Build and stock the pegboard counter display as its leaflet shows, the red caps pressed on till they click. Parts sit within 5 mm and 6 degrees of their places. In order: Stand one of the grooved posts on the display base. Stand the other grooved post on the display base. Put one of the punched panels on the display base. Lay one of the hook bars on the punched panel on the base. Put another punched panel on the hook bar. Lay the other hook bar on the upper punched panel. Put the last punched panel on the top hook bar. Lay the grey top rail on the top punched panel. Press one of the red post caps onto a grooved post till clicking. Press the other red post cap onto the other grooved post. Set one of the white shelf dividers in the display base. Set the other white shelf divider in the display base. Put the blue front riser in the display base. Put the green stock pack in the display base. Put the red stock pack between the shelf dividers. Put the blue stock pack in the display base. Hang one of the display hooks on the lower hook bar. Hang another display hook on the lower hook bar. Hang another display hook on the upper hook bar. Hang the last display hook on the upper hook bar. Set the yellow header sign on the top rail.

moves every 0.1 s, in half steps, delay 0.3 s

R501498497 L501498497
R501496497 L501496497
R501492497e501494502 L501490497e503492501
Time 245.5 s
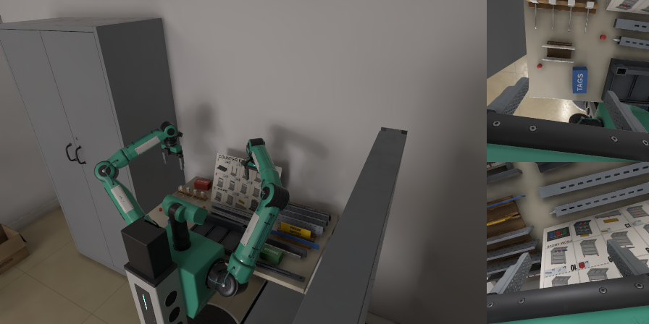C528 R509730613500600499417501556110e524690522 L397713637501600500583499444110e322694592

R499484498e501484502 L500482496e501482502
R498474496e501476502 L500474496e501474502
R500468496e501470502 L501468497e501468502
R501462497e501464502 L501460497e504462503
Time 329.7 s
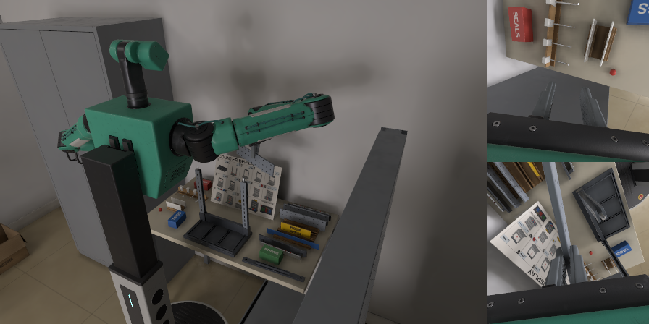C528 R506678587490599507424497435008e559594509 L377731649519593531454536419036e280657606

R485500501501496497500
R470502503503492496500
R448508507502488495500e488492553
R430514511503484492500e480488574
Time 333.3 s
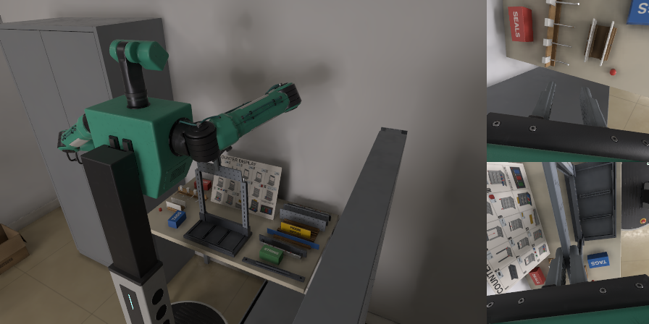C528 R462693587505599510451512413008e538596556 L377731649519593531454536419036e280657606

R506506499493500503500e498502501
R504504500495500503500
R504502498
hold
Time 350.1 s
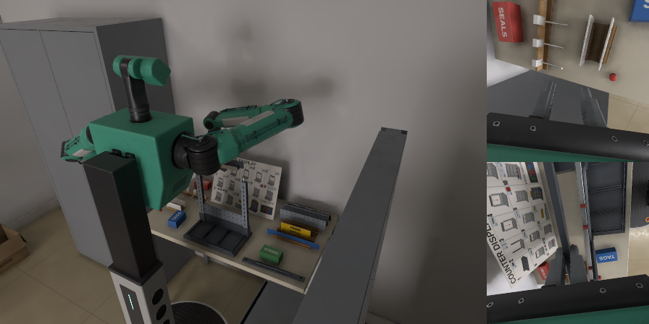C528 R463686598507599512452514413008e541611552 L377744649519593531454536419036e280670606

hold
hold
hold
hold
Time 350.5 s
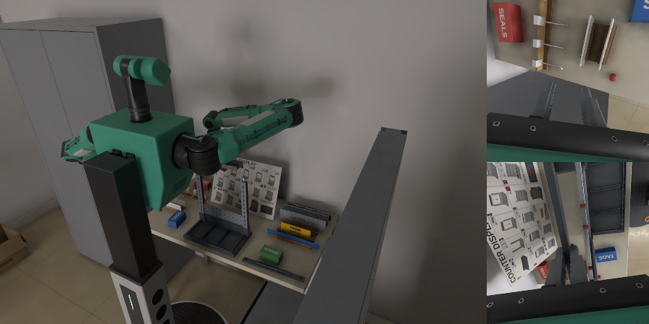C528 R463686598507599512452514413008e541611552 L377743649519593531454536419036e280670606

hold
R502504481
R501510469503500501500e506502490
R501516464
R501520466
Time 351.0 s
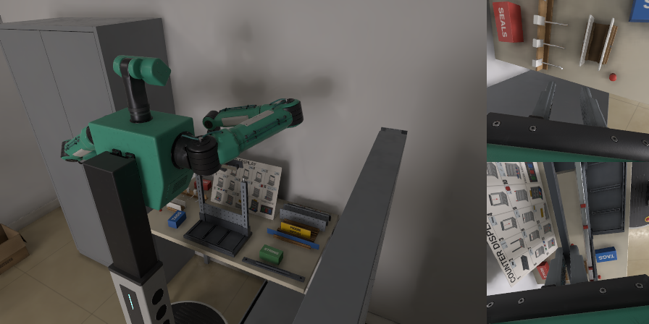C528 R463686598507599512452514413008e541611552 L377744649519593531454536419036e280670606

R500526473
R501526484
R500524491
R499522494
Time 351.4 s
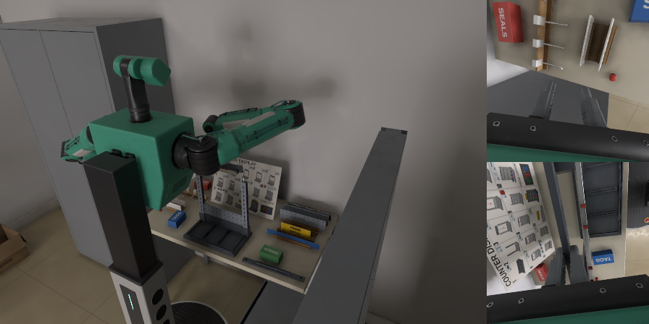C528 R463689592507599513452515413008e543612550 L377743649519593531454536419036e280670606

R499518494
R500514496
R500512496
R502510495
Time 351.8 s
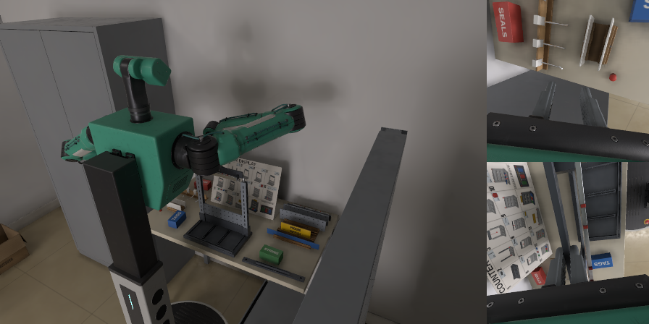C528 R463695590507599513452514413008e543616551 L377744649519593531454536419036e280670606

R501504493
R500500491
R497498490
R497500490498500501500
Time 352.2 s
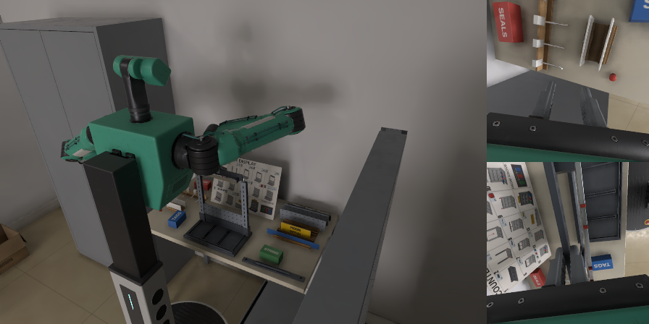C528 R463698590507599513452515413008e543618551 L377744649519593531454536419036e280670606

R497502495492500506500
R498502501486500509500
R501504502488500508500
R503506501492500506500
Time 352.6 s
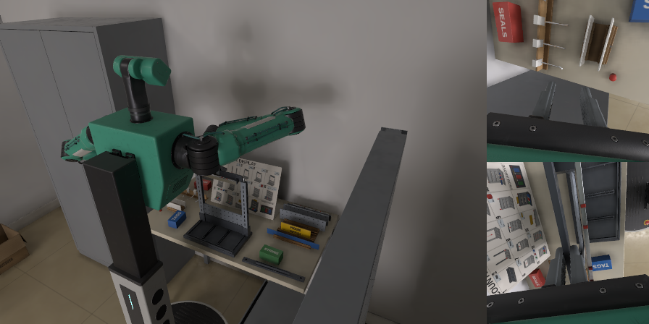C528 R462699588507599512452514413008e543619551 L377743649519593531454536419036e280670606

R503506501493500503500
R504504500495500503500
Re498494501
R501498497
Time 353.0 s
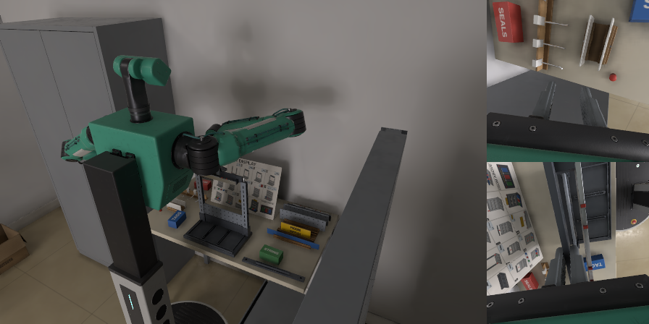C528 R462700589501600504452504413008e544621550 L377744649519593531454536419036e280670606

hold
hold
R501514497
R501530497
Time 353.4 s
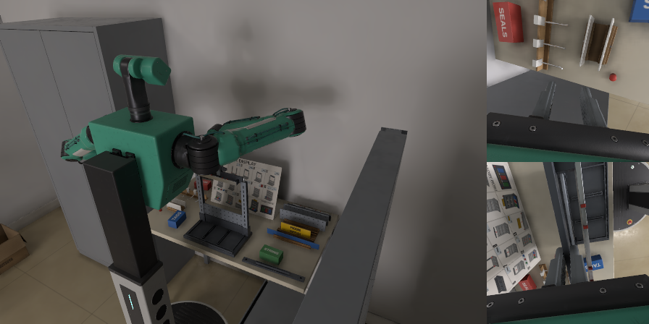C528 R463701589500600501452501413008e544620550 L377743649519593531454536419036e280670606

R500548496
R501560497
R501568497
R501568497
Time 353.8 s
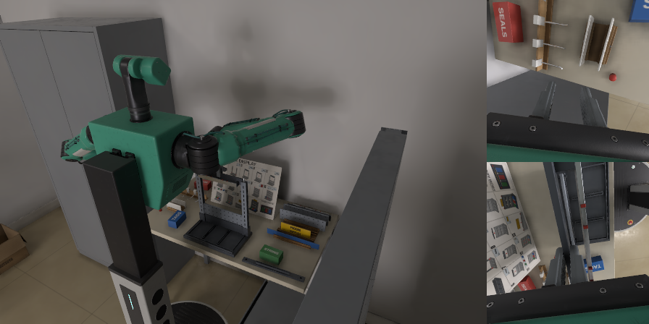C528 R463705589500600501452501413008e543622551 L377744649519593531454536419036e280670606

R500570496
R500568496e490540507
R500568496e488538508
R501566497e487540506
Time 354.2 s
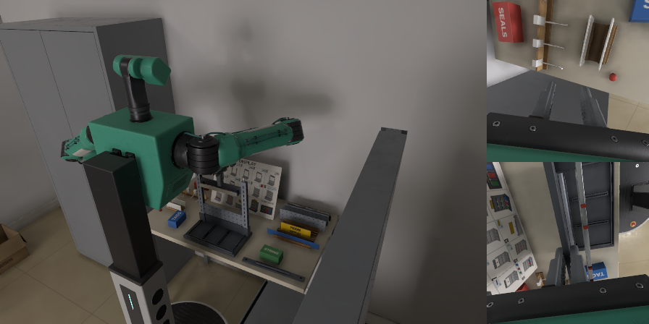C528 R463717589500600501452501412008e542632552 L377744649519593531454536419036e280670606

R501566497
R499564498
R501554497500500500500
R501542497
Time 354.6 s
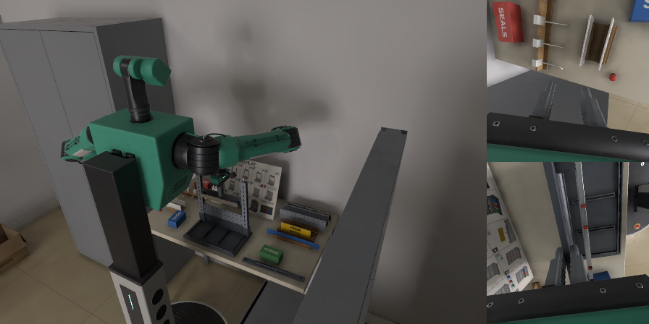C528 R463735589500600501452501412008e540641553 L377743649519593531454536419036e280670606

R501528497
R501518497
hold
hold
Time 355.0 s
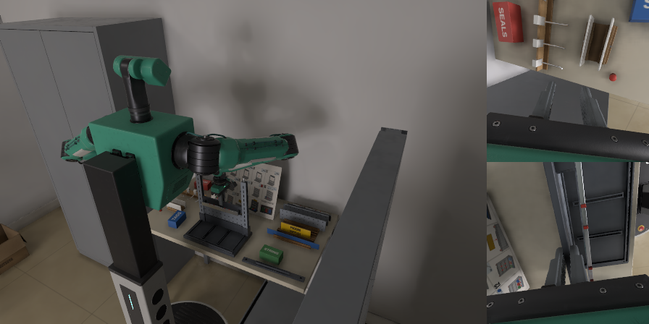C528 R462746589500600501452501412008e537649553 L377743649519593531454536419036e280670606

hold
R501498497500500500500
hold
hold
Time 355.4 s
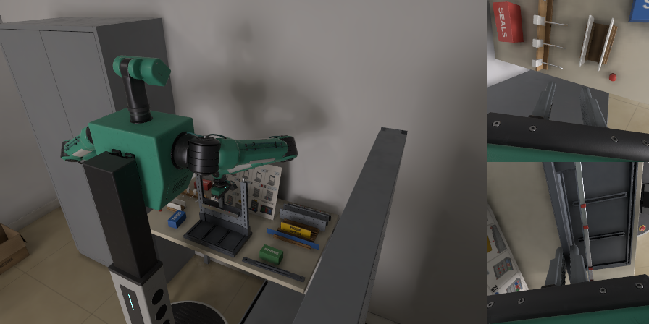C528 R462749589499600501452501413008e537651553 L377744649519593531454536419036e280670606

hold
R501498497500500500512
hold
hold
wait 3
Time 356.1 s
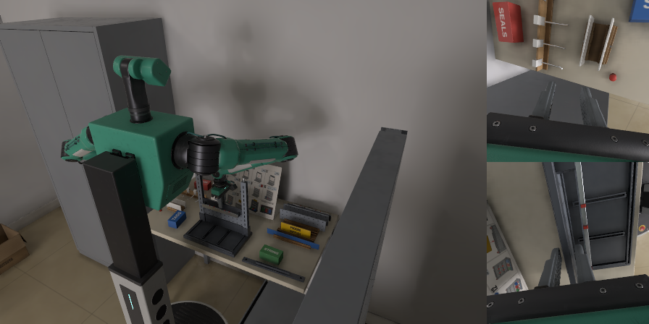C528 R462749589499600501452501413020e537651553 L377743649519593531454536419036e280670606

hold
R501488497
R500474496
R502462499
R503456505
R505458529499500498500
R509464556
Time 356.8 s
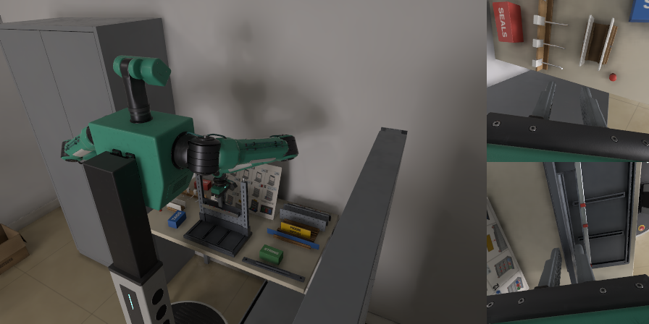C528 R462747589499600501452501413020e538649553 L377744649519593531454536419036e280670606

R519474577
R528484586500502500506e484482523
R543492581e485484520
R561498571501502497500
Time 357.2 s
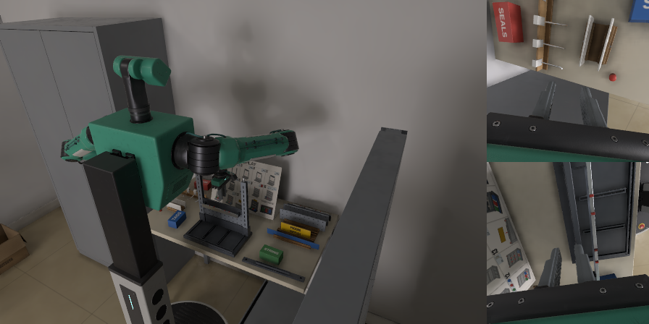C528 R464738596500600501452501413020e537644555 L377743649519593531454536419036e280670606

R577508545
R591514518
R598516497
R601516485
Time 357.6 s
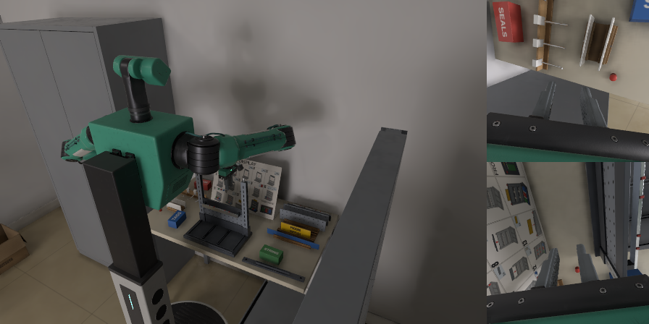C528 R473737614501600500450501413026e535641559 L377744649519593531454536419036e280670606

R600516477e535496452
R597514471e534492450
R596510469e532498447
R596508465e531496445
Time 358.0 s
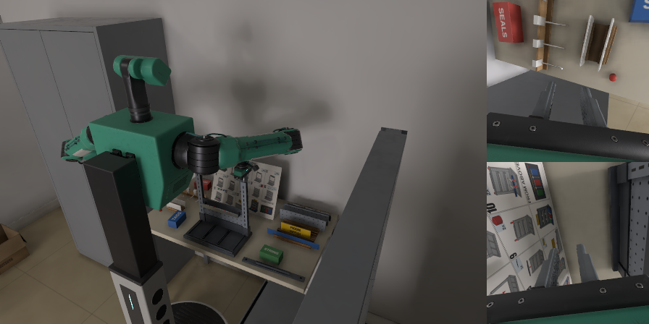C528 R494740616501600500450501413026e542641549 L377743649519593531454536419036e280670606

R596506465
R597504467500498500500
R597504467
R597502467e518498454
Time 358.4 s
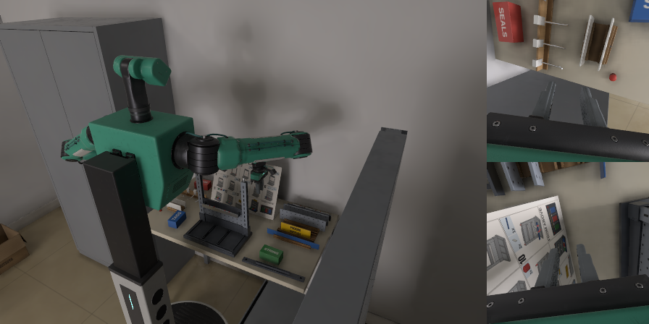C528 R515743609501600500450501413026e550640537 L377744649519593531454536419036e280670606

R598502468e515494457
R596502469e511496468
R596506469500498500500e509504472
R594512470e506510475
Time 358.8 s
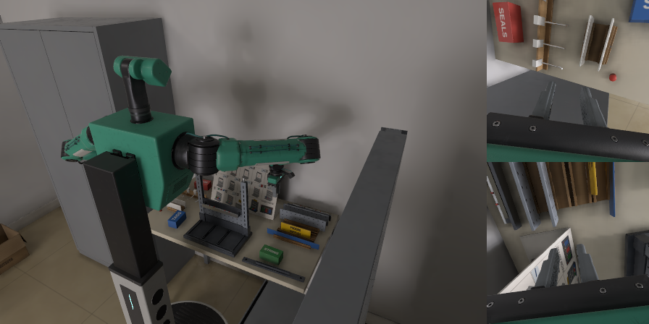C528 R534744603501600500451501413026e555639526 L377743649519593531454536419036e280670606

R585524473e501518488
R570536480
R545538487
R519534493
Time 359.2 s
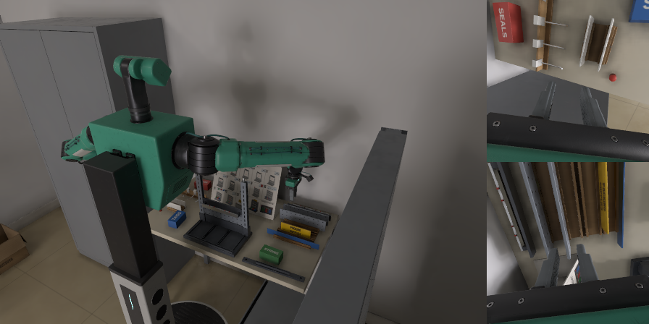C528 R558746596501600500452500412026e557639518 L377743649519593531454536419036e280670606

R505520497
hold
hold
hold
